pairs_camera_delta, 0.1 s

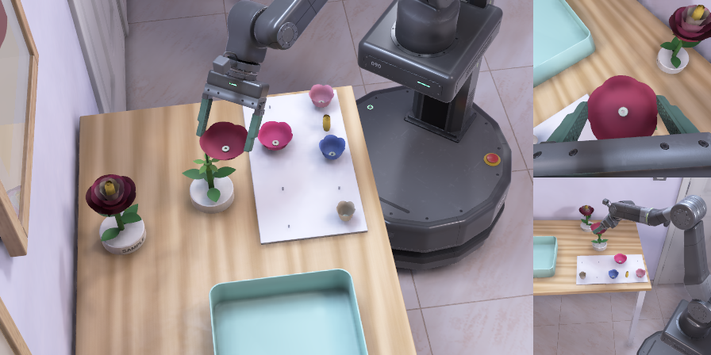R -80 -77 1699, -24 94 24, -91 -30 28, 90. Camera 1477, -4 -61 -79

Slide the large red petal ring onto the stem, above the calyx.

position x=-28 y=-3 z=-4 rotation rx=+0.5 ry=+2.8 rz=+4.2 grip=-4
